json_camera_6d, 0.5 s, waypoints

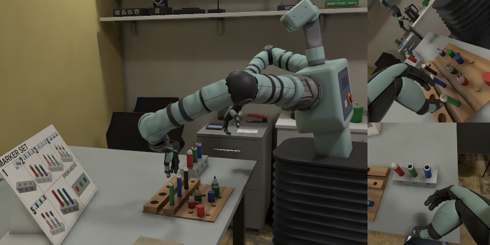R 209 27 1705, 12 80 -59, -62 52 59, 44, tips 13 11 104, 20 68 105, 6 67 105. L -42 162 1310, 3 97 24, -37 23 -90, 27, tips 13 -19 104, 20 -59 106, 6 -59 105. Base. Camera 610, -3 -97 -24
{"right": {"position": [0.209, 0.027, 1.705], "rotation": [-0.778, -0.291, -0.557, -0.617, 0.524, 0.588], "gripper": 0.044, "thumb": [0.013, 0.011, 0.104], "index": [0.020, 0.068, 0.105], "middle": [0.006, 0.067, 0.105]}, "left": {"position": [-0.042, 0.162, 1.310], "rotation": [0.929, 0.061, -0.365, -0.369, 0.231, -0.900], "gripper": 0.027, "thumb": [0.013, -0.019, 0.104], "index": [0.020, -0.059, 0.106], "middle": [0.006, -0.059, 0.105]}, "base": [0.000, 0.000, 0.000]}

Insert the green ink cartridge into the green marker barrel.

{"right": {"position": [0.209, 0.027, 1.704], "rotation": [-0.778, -0.291, -0.557, -0.617, 0.523, 0.588], "gripper": 0.043, "thumb": [0.013, 0.012, 0.105], "index": [0.020, 0.068, 0.105], "middle": [0.005, 0.067, 0.105]}, "left": {"position": [-0.040, 0.198, 1.320], "rotation": [0.929, 0.060, -0.365, -0.369, 0.231, -0.900], "gripper": 0.028, "thumb": [0.013, -0.019, 0.104], "index": [0.020, -0.059, 0.106], "middle": [0.006, -0.059, 0.105]}, "base": [0.000, 0.000, 0.000]}
